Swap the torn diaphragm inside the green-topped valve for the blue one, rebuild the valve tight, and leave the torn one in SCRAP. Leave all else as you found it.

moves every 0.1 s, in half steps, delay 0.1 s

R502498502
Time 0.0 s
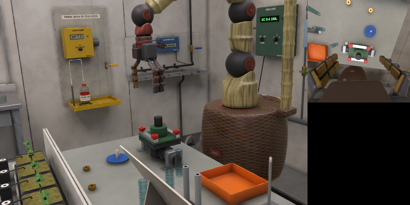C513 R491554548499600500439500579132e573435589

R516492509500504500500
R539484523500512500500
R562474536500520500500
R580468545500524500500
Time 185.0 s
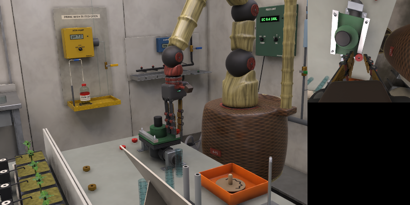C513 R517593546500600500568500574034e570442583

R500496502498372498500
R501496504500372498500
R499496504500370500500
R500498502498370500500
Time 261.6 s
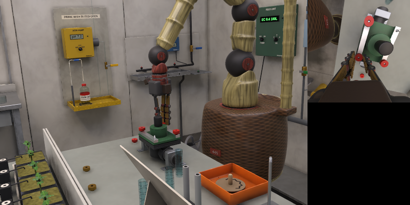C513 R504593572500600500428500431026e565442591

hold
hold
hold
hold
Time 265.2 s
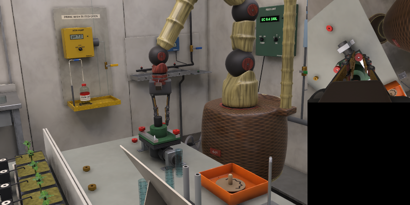C513 R504593572500600500599500490025e565442591

R502496500500554500500
R502496500502556500500
R502496500502556500500
R502496500500556500500
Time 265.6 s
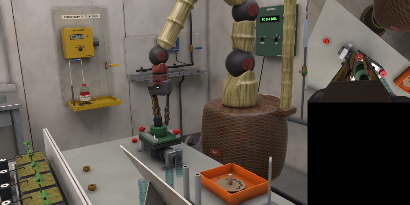C513 R504593572500600500588500453025e565442591

R502496500500552500500
R502496500500542500500
R502496500500528500500
R502496500500520500500
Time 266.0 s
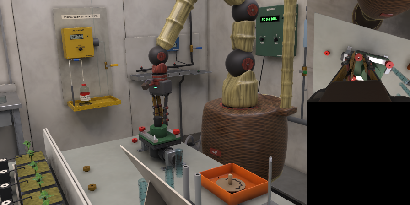C513 R504593572500600500567500426025e565442591

R502496500500518500500
R502496500500520500500
R502496500500518500500
R502496500500512500500
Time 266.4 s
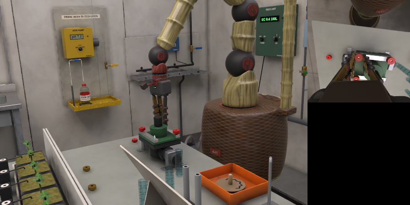C513 R504593572500600500557500418025e565442591

hold
hold
R502496500500500500512
hold
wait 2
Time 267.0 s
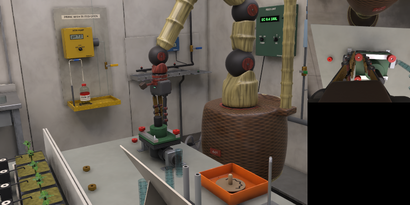C513 R504593572500600500552500415025e565442591

hold
hold
hold
hold
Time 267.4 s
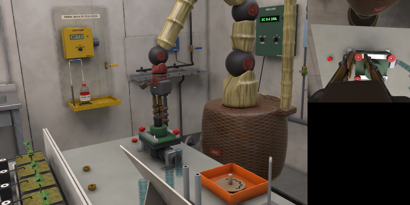C513 R504593572500600500552500415037e565442591

hold
hold
R500480502
R498462502500496500507
R490442510498468500500
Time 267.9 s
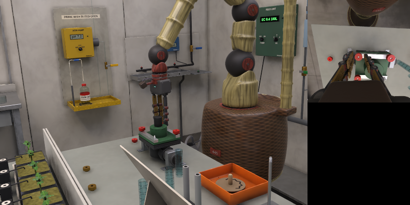C513 R504591572500600500552500415037e566441591

R478442525498438500500
R448458547498416500500
R424484568500408500500
R406498580500402500500
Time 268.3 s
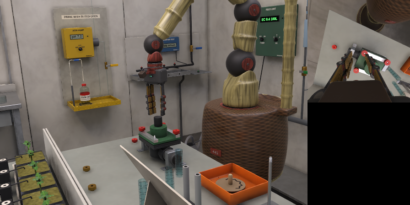C513 R498582578500600499584500445044e570438595

R403500585500398500500
R409504586500394500500
R415514583500392502500
R435546562501388504500
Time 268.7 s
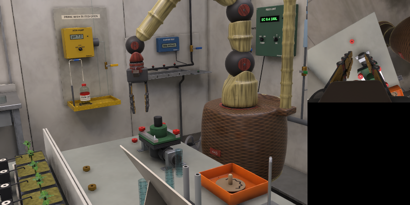C513 R478583595501600499599499513044e557442599

R460586537501386504500
R487614515502390502500
R498620502500398502500
R504598499501418504500
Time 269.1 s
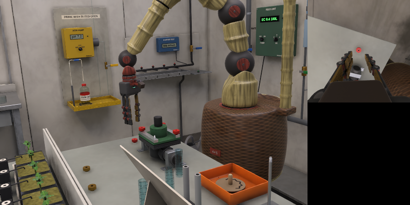C513 R470601603501600500563499578044e541451602

R506570499501442504500
R506536499500466502500
hold
hold
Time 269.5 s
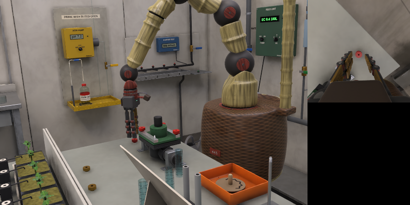C513 R471614603501600500530500595044e532459602

hold
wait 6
R504496497
hold
hold
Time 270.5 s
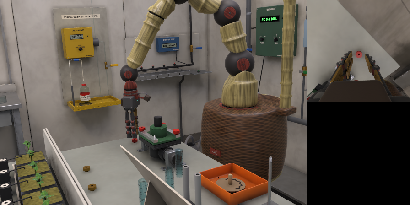C513 R471614602501600500531500595044e532459602

hold
R502512502
R502526502
R504532501
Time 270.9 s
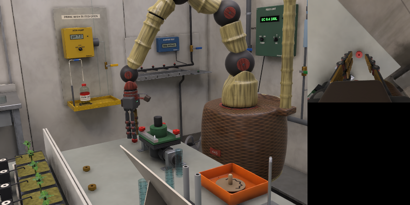C513 R471615602501600500531500595044e531460602

R502524500
R504512499
R504502499500500502500
hold
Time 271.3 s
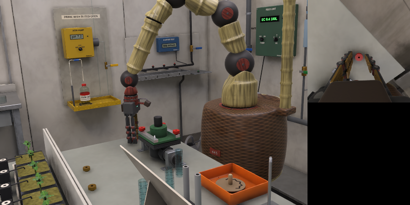C513 R471620602501600500531500595044e528463602

R504496499500500502477
hold
R502496500500500500500
hold
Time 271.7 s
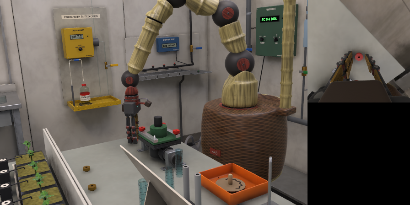C513 R471620602500600500531500595043e528463602

hold
hold
hold
hold
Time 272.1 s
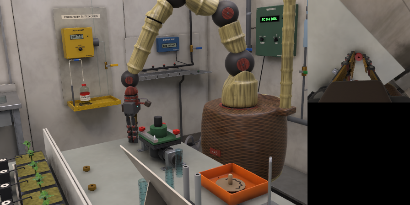C513 R471620602500600500531500595025e528463602

R502496500500500500494
hold
hold
hold
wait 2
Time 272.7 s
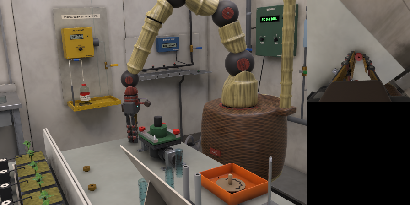C513 R471620602500600500531500595025e528463602

hold
R502486500
R502470500500496500500
R502438500500474500500
R502410500500446500500
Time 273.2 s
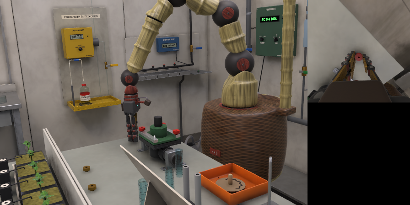C513 R471618602500600500530500595025e529462602

R502382500498422500500
R504366499498408498500
R502360500500404498500
R503366495500404498500
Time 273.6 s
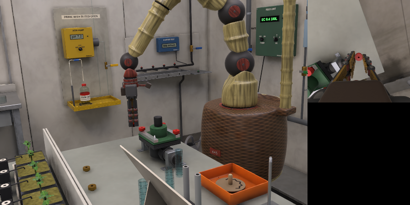C513 R471597602499600500483500598025e542450602

R512390471500402500500
R525416440500398500500
R538452407500398500500
R544478385500402498500
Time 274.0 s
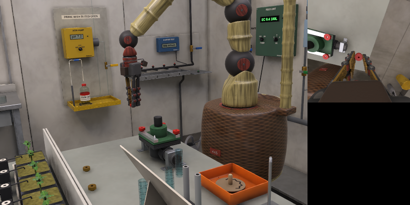C513 R473575597499600500424500566025e556441599

R552496373500404498500
R553498369498402498500
R555498368498400498500
R555498368498400498500
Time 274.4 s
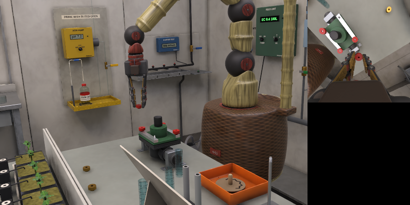C513 R482572572500600501400500503025e563439592

R552496371496402499500
R548500376496406499500
R540508396496416499500
R531522422498424498500
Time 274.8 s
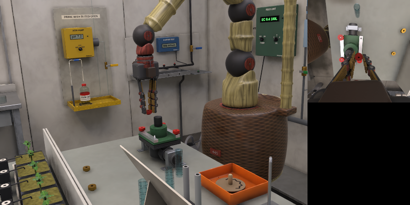C513 R492572546500600501420500440025e566439585

R518550458498430498500
R507570484498436498500
R502570500498448498500
R500550502498464500500
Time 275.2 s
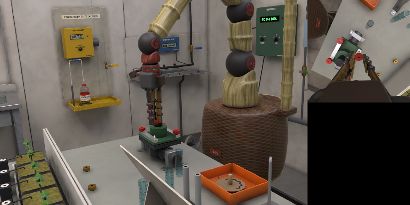C513 R496581535500600501459501409025e561443578

R500524502498480500500
hold
R501498504
hold
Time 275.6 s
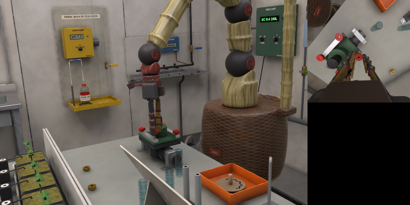C513 R496589535500600500475500403025e558445576

hold
hold
hold
hold
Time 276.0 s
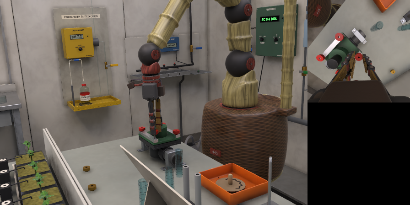C513 R496589535500600500475500403025e558445576

hold
hold
R501496504
R499496504
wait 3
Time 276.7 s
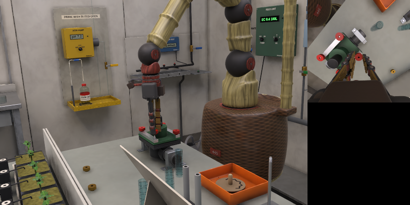C513 R496589535500600500475500403025e558445576

R500498502500492500500
R501502504500476500500
R501504504500462500500
R501508504498458500500
R500508502498458500500
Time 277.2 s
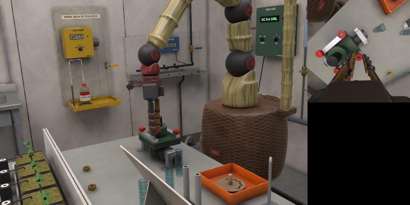C513 R496589535500600500489500401025e557446576

R502510502500458500500
R500508502500456500500
R500510502500458500500
R500508502498468500500
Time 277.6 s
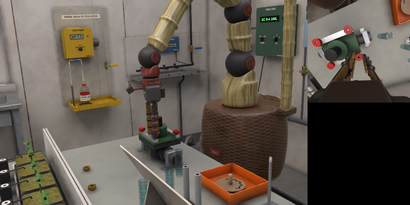C513 R496592535500600500519500402025e556447575

R503502504500482500500
hold
R503500504500498500500
hold
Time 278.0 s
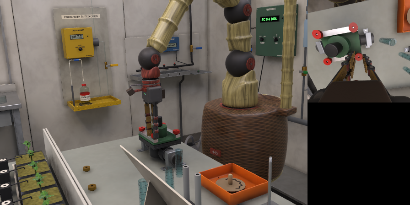C513 R495593535500600500533500406025e556447575

hold
R503500504500550500500
R503500504500598500500
R503500504500626500500
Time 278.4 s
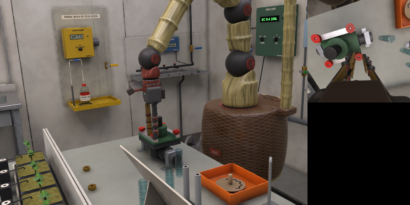C513 R495593535500600500514500401025e556447575

R503500504502630500500
R503500504502632500500
R503500504502632500500
R502500502502630500500
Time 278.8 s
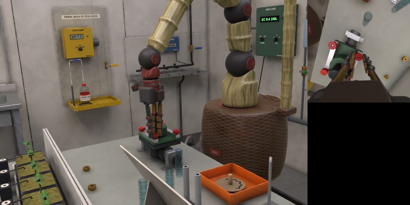C513 R495593536500600500432500427025e556447575

R502500502502630500500
R502500502502632500500
R502500502500632500500
R502502500500632500500
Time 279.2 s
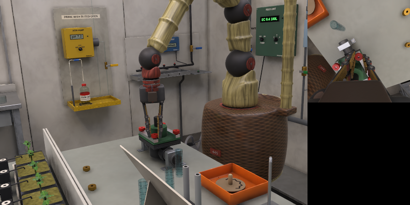C513 R496593536500600500400500496025e556447575

R502502500500630500500
R502502500500630500500
R502502500500630500500
R500502500500632500500
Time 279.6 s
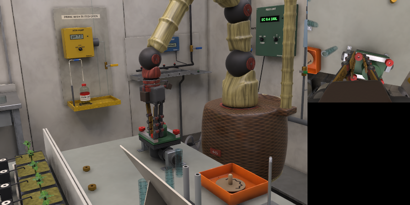C513 R496593536500600500442500582025e556447575

R500502500502632500500
R500502500502632500500
R500502500502630502500
R498502500500630502500
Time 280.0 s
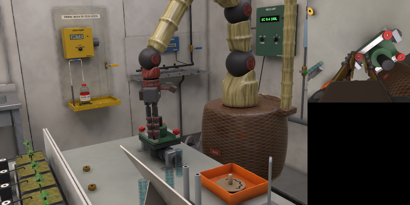C513 R496593535501600500528500596025e556447575

R498502500500630502500
R498502502500632500500
R498502502500632500500
R498502502500632502500
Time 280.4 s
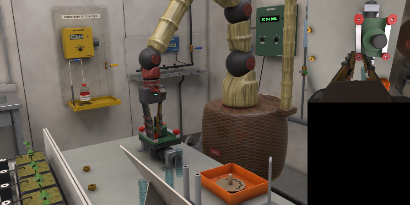C513 R496593535500600500592500539025e556447574

R498502502502630502500
R498502502502630500500
R499502504500622500510
R499500504500582502509
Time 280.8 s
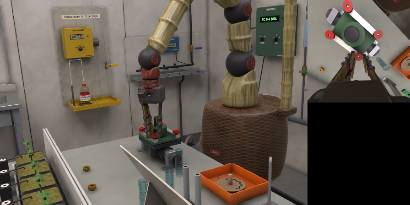C513 R496593535500600500593500463025e555447574

R501500504500536502500
hold
hold
hold
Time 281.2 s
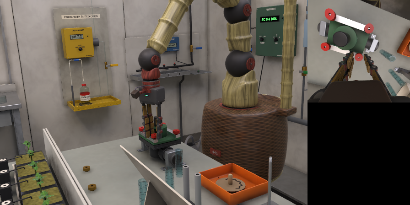C513 R495593535500600500574500432034e555447574

hold
R500498502
hold
hold
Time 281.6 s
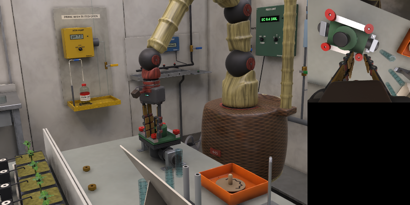C513 R496593535500600500574500432034e556447574

hold
hold
R500496502500450500500
R500496502500400498500
R502496502500374498500
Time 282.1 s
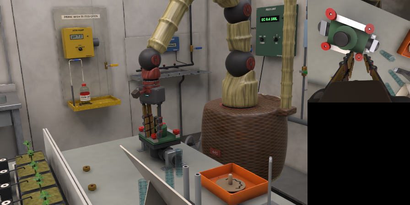C513 R495593535500600500580500440034e556447574

R503498504498372498500
R503496504498370500500
R501496504498370500500
R501496504500370500500
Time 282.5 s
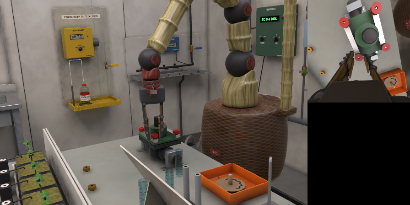C513 R496593535500600500597500524034e556447575

R501498504500372498500
R500498502500372498500
R498496502498370498500
R500496502498370500500
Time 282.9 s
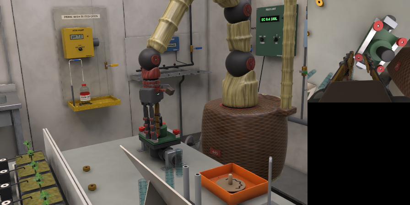C513 R496593535500600500542500591034e556447575

R500496502498370500500
R500498502500370500500
R500496502500370500500
R500496502500372500500
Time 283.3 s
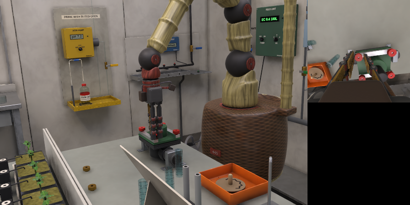C513 R495593535500600500454500589034e556447575

R500496502498372500500
R500498502498370498500
R502498502500370498500
R500496502500370500500
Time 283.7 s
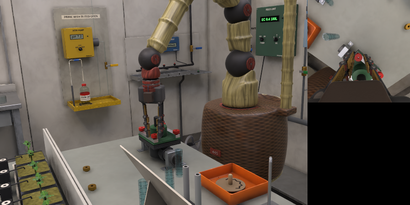C513 R495593535500600500402500520034e556447575

R502496502498380500487
R502496502498422500500
R503498504500466500500
hold
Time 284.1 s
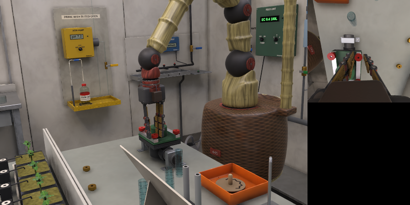C513 R496593535500600500416500446034e556447575

hold
hold
R500496502
hold
